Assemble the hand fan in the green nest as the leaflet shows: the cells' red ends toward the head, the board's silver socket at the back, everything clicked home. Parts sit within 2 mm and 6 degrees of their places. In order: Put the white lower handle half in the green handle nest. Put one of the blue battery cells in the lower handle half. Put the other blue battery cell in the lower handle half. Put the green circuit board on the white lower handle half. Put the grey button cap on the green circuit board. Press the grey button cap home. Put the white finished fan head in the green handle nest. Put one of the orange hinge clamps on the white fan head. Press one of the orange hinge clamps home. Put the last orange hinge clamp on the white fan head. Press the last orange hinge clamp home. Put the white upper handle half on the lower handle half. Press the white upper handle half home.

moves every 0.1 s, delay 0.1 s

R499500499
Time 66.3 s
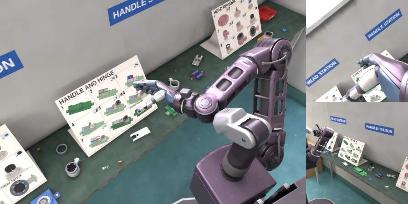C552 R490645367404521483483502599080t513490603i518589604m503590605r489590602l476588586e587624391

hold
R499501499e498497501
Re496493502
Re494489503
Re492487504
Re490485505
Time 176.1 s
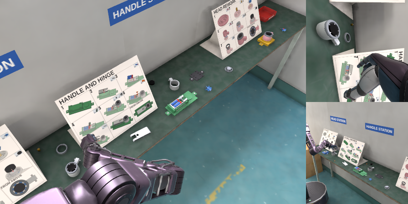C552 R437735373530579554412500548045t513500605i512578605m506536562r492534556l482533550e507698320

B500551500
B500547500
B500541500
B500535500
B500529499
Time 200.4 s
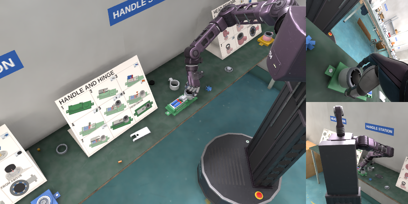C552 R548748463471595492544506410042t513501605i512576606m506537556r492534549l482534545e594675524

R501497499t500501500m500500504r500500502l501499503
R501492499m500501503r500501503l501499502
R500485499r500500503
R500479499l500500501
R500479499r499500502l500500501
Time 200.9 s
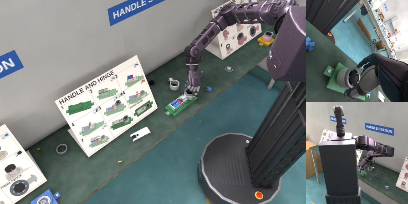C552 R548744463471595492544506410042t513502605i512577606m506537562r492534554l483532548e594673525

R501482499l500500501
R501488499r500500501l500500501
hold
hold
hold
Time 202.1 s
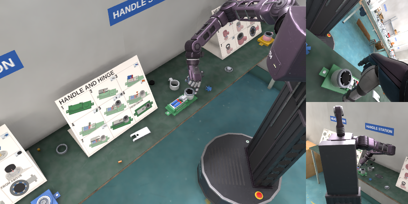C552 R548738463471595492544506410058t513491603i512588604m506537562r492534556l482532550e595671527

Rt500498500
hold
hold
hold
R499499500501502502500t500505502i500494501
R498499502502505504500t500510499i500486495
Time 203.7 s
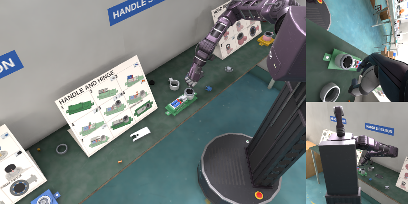C552 R543735471447581525498529404009t515524591i515554592m506537562r492534556l482532550e604672530

R498499501502503503500t500502498i502491496m500500499r500500498l500501499e500500500
Rt500501500i500499500m500500501r499500500l500501500
Rt500502499i500497499m499500500
Rt500501501i499504502m500500501r500500501l500500501
hold
hold
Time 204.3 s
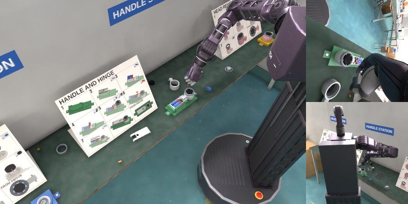C552 R542735471445579528495530405006t515526590i515552591m506537562r492534555l482533550e604672530

hold
R501500499
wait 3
B503503500
B510511500
B520523499
B530534499
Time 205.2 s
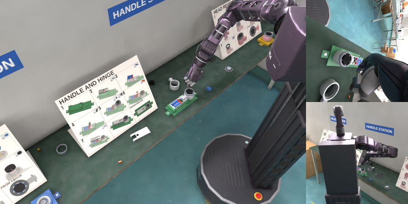C552 R540735468445579528495530405006t515526591i515553592m506537563r492534555l482533550e600672526

B536541499
B539544499
B536541499
B531535499
B522525499
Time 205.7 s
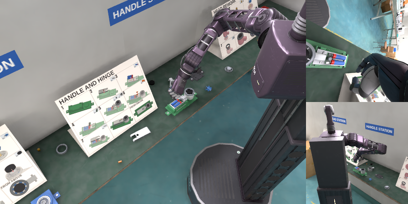C552 R519735447446579529495531405006t515526591i515553592m506537563r492534555l482533550e581672507

B512513499
hold
hold
hold
hold
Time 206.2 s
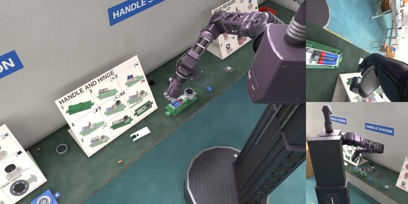C552 R517735445446579528494530405006t515526591i515553592m506537563r492534555l482533550e578672504

hold
hold
hold
hold
R499500506499501498500
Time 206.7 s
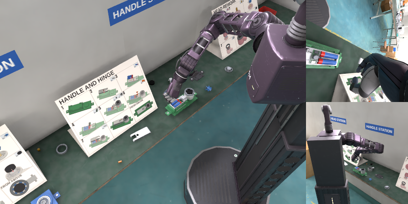C552 R517735445446579528494530405006t515526591i515553592m506537563r492534555l482533550e578672504

R496500514498503496500
R493500527496506493500
R492501536494507490500
R489503543492509488500
R486507545490510488500
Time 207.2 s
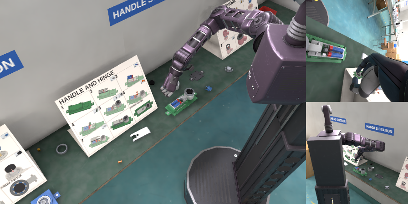C552 R514736458459587527489524404006t515526591i515553592m506537563r492534555l482533550e579665507

R483513543489510488500
R478518539488510489500
R469520530487510490500
R460519521486509491500
R462519512488507493500
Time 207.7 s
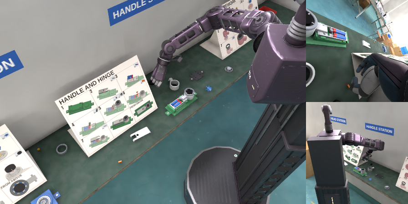C552 R502745475479597513477508403006t515526591i515553592m506537563r492534555l482533550e571669502

R471520506491505496500
R484520502495503498500
R495517500
R500511499
hold
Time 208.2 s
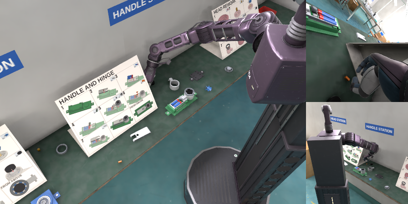C552 R494753476484599504472500404006t515526591i515553592m506537563r492534555l482533550e562677491

hold
hold
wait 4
R501498499
hold
hold
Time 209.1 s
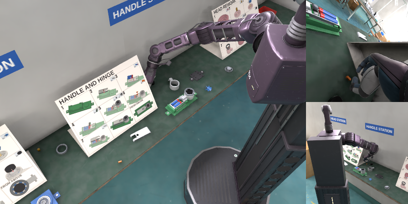C552 R494753476484599505472500404006t515526591i515553592m506537563r492534555l482533550e562677491

hold
R499505501
R499511501500500501500
R499516500
R499516500
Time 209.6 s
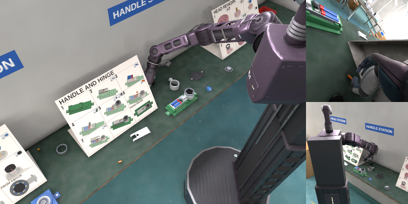C552 R493757477483598505472500404006t515526591i515553592m506537563r492534555l482533550e560679488

R498514500
R499511500
R500507499
hold
hold
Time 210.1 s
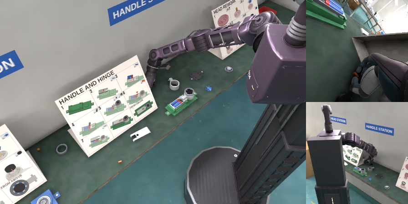C552 R493762477483598504472499404006t515526591i515553592m506537563r492534555l482533550e557682483

hold
Rt500505500i500495500
hold
Rt500505500i501495500
Rt500503500i501495500
Rt500502500i501495500
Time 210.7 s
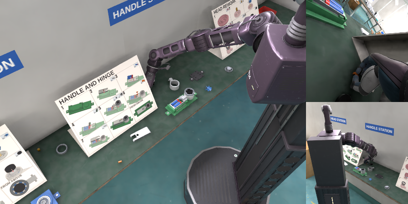C552 R493762477483598505472500404000t515531591i516547592m506537563r492534555l482533550e557682483

Rt500498499i500499499
Rt500501498i500498498m500500498r500500499l500500499
Rt501502498m500500497r500500497l500500498
R500496499t501504499i501497499l501500498
R500491499m500500497l501500498
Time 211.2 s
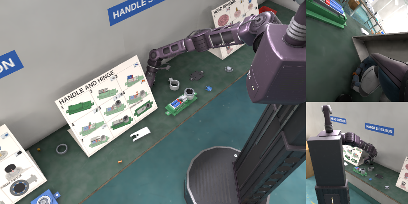C552 R493761477483598505472500404000t515531590i516546591m506537560r492534553l482533548e557682483

R500483500501501501500i500497499m500500497r500500498l501500498
R501477499501504502500t500503499r500500498
R502468499502507504500i500496498m500500498r500500498l500500498
R504460499502510506500m500500498r500501498e528473538
R508459499503513508500
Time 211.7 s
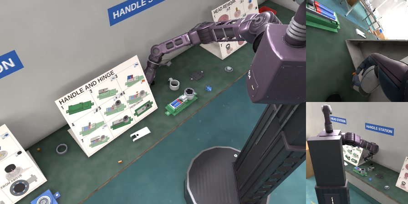C552 R493749477479597509465501407000t515531590i516546592m506537556r492534551l482533546e566675496

R513466500504515509500
R518477500504516509500
R522487500504515508500
R524494499503514507500
R525497499504514507500
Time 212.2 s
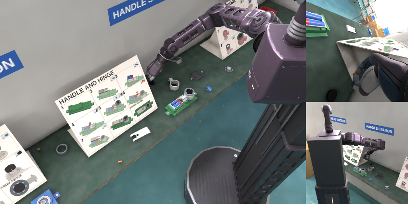C552 R501739479470593523443501418000t515531590i516546592m506537556r492535550l482533545e579663508

R524497500505515507500
R524496501507516507500
R524495502508516507500
R523495503508517507500
R523496503508517507500
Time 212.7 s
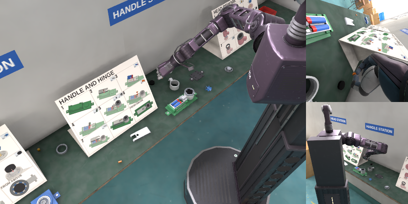C552 R512737480468586540424501435000t515531590i516546592m506537556r492535550l482533545e594668509

R521497502508515507500
R518497502507513506500
R513498502505510504500
R509498501504507503500
R505499500
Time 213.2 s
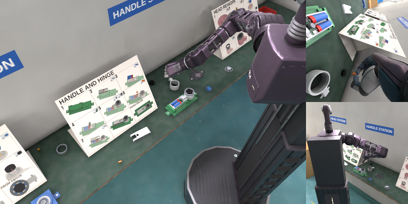C552 R520735482470579554412499452000t515531590i516546592m506537556r492535550l482533545e602672508

R502500499
hold
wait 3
R500501499
hold
hold
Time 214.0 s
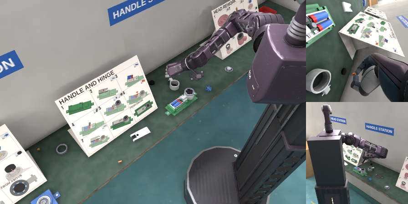C552 R521736482470578555412499453000t515531590i516546592m506537556r492535550l482533545e602673507

hold
hold
B502505496
B506514488
B510524478
B514534469
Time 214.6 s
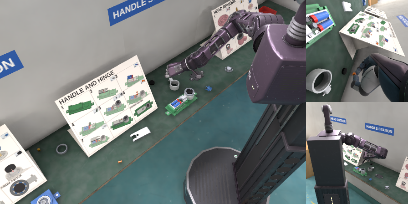C552 R522736481471578555411499455000t515531590i516546592m506537556r492535550l482533545e603673503

B518542462
B522550454
B525555450
B528561445
B529564442
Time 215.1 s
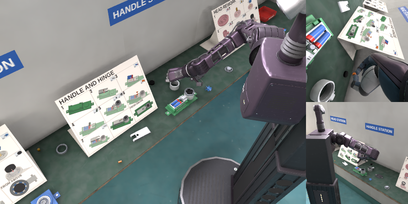C552 R523736471480578559405499469000t515531590i516546592m506537556r492535550l482533545e607673479

R498500499 B530565441
B529563442
B528562443
B526558447
B524552452
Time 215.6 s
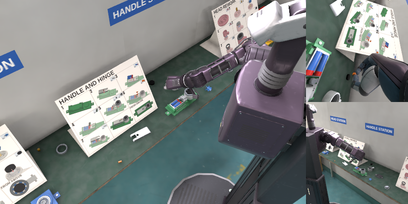C552 R521736458493578562401499489000t515531590i516546592m506537556r492535550l482533545e606673448

B520545459
B516537466
B512529474
B508519483
hold
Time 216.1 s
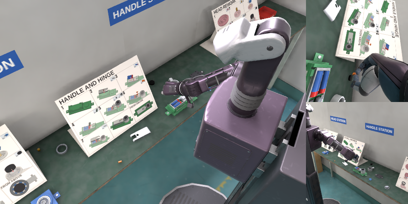C552 R519736450501578563400499502000t515531590i516546592m506537556r492535550l482533545e602673432

hold
hold
hold
hold
hold
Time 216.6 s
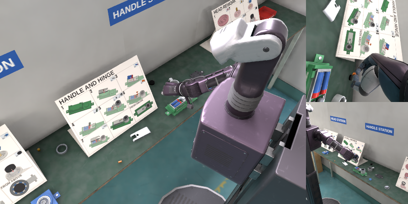C552 R520736450501578562400499503000t515531590i516546592m506537556r492535550l482533545e602673432

hold
hold
R502500501499502500500
R504500501497505501500
R506501503495509501500
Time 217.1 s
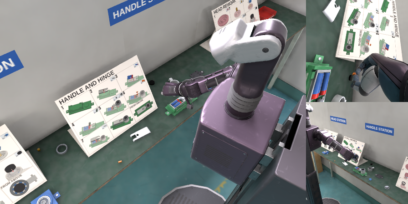C552 R520736450502579562400499504000t515531590i516546592m506537556r492535550l482533545e602672432

R509502505493512502500
R511502506491514502500
R513502507490516502500
R513502507490517502500
R513503507490517502500
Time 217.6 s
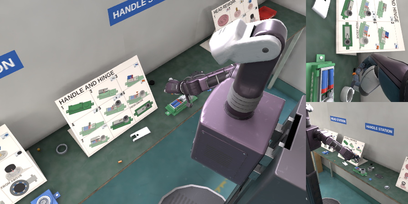C552 R525737453511586549403498526000t515531590i516546592m506537556r492535550l482533545e604671432

R514503507490517503500
R514503507490517504500
R514502508491517505500
R514502508491517505500
R514503507492516505500
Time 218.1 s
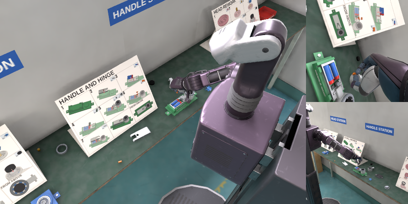C552 R532739456517594530415499552000t515531590i516546592m506537556r492535550l482533545e606668432

R513504507492516505500
R511508505493514505500
R508512504494513505500
R504516502496509504500
R501515501497507503500
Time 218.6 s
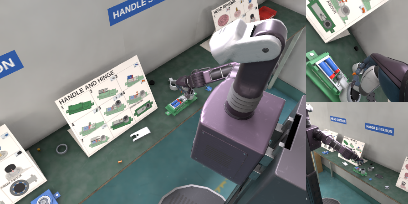C552 R538743459514598514430500571000t515531590i516546592m506537556r492535550l482533545e608669431

R499510499
hold
hold
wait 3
R500499500
hold
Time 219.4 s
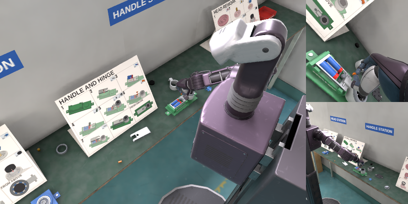C552 R538746459513598512433500574000t515531590i516546592m506537556r492535550l482533545e608671429

R499499500
R499499499
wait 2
R499502499502501499500
R498504499504503498500
R498508499505503498500
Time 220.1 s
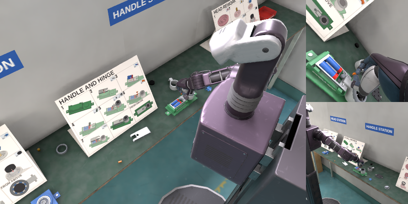C552 R538747459514598513433499574000t515531590i516546592m506537556r492535550l482533545e607673428

R498510499
R499508499502501499500
hold
hold
hold
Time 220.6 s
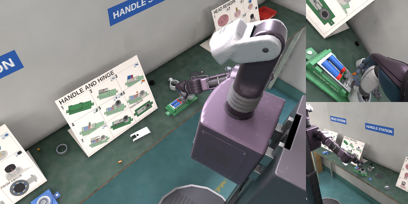C552 R537750459516597517435497576000t515531590i516546592m506537556r492535550l482533545e606677426

R499503499
R499506499
hold
R499502500
hold
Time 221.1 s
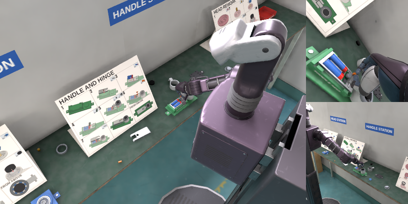C552 R537751459516597517435497576000t515531590i516546592m506537556r492535550l482533545e606678426

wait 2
Rt500501500i501498499
Rt500501500i500499500
Rt500498500i500502500
Rt500496500i499504500
Rt500495500i499505500
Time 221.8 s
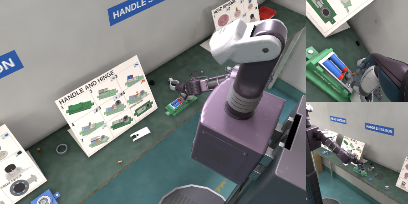C552 R537751459516597517435497576000t515530591i516547592m506537556r492535550l482533545e606678426

Rt500497500i499505500m500500501r500500501
Rm500500503r500499502l500500501
Rm500500505r500498503l500500503
R501498498m500500505
R503495496500501499500r500500502l500500503
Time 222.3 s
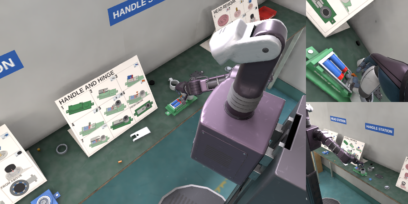C552 R537751459516597517435497576005t514526591i515552592m506537559r492533552l482533547e606678426

R506495495500501498500r500500502e503491505
R507497494500501497500m499500501e503492504
R506499494500500497500
Rr500501501
hold
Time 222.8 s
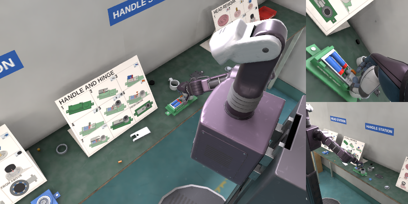C552 R540750457519597517436499577005t514526591i515553592m505537562r492533554l482533549e607676427

hold
hold
R501499498t499493500i499507499
R502500496500500499500
R502500495
R501502495
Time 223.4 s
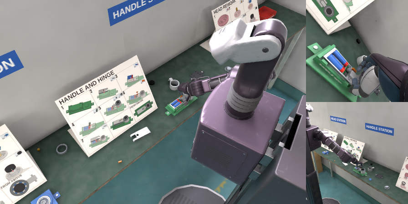C552 R541750456520597517436500577014t514521591i514558591m505537562r492534555l482533550e607676427

R501506497t500499500
R501511498
R501514499
R502515498
R502514498i499501503
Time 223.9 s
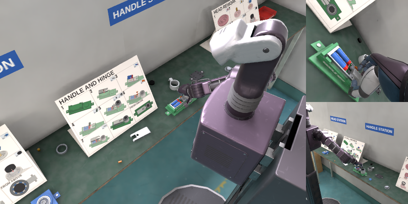C552 R541752455519597518436499577015t514519591i514559588m505537562r492534555l482533550e607678425

R502513497i499502505
Ri499502506
R502511496i499503507
R501505497i498503508
R500498497
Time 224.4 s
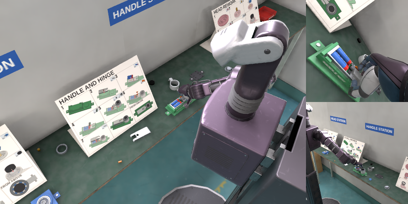C552 R541752455518597519436497577015t514519591i514559588m505537562r492534555l482533550e607678425

R499488498i498504507
R500479499i499504505
R499476500i500502501
R499480499i501498497
R499489498i501497496
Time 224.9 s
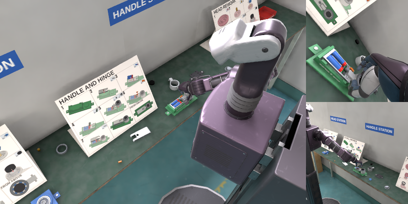C552 R541745455520597517436500577017t514519591i513562596m505537562r492534555l482533550e609672428

hold
hold
hold
hold
R498498501503499499500t501504500i501495500
R496496502506499499500
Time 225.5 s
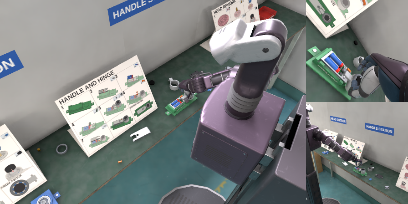C552 R541743455520596518436500577015t514520591i514559592m505537562r492534555l482533550e609671429

R493494502511500499500i501495500
R491492503515500499500t500503500i500497500
R489490504519500498500
R489489504520500498500t500502500
R489490504520500498500t500500499i500497499
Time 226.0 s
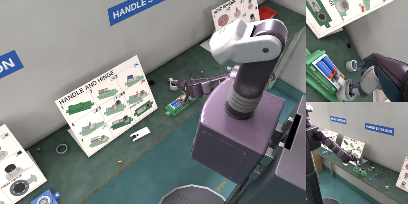C552 R537739458522589541435482574008t514525591i515554592m505537562r492534555l482533550e606679425

R490492503517500498500t500506497i501491496m500500499r500500499l500500499e493523484
R492494503513500498500t500502499i500497498m501500500r499500500l501500500e495521483
R495496502509500499500t500500501i500502501m500500501l500500501e498515486
Ri499505502m500500501r500500501
R499499500
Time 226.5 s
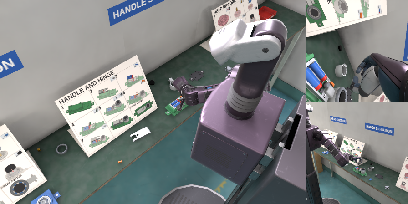C552 R534736460524578557435469569005t514526590i515552591m505537562r491534555l482533550e604687418

R499499499501500500500
hold
hold
hold
B500502500
B502507498
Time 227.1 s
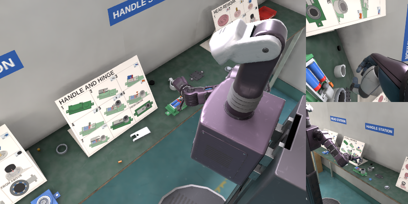C552 R534735460524578558435469569006t514526591i515553592m505537562r492534556l482533550e604687418

B504514496
B506522493
B507531491
B509538489
B511544488
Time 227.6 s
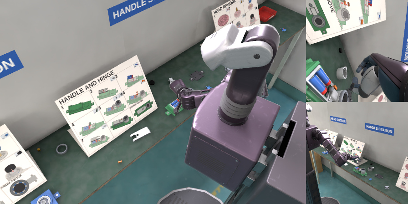C552 R529736453525578557436469570006t514526591i515553592m505537562r492534556l482533550e597688408

B512550486
B514556484
B515562483
B517565482
B517568481
